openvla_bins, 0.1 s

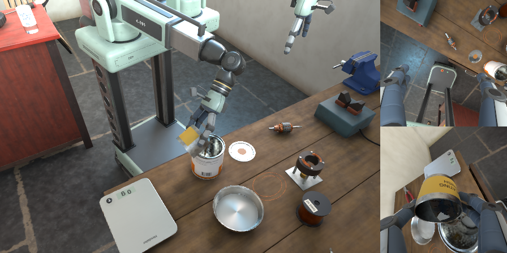R 16 30 830, -46 88 11, -29 -27 92, 71, tips 0 -54 145, 12 34 147, -12 34 147. L 346 -285 903, -1 72 70, -55 58 -61, 126, tips 0 75 145, 12 -74 147, -12 -74 147. Camera 776, 1 -72 -70

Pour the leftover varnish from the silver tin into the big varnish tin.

129 127 129 123 123 133 114 128 128 128 128 128 128 128 128 128 128 128 128 128 128 128 255 128 128 128 128 128 128 128 128 128
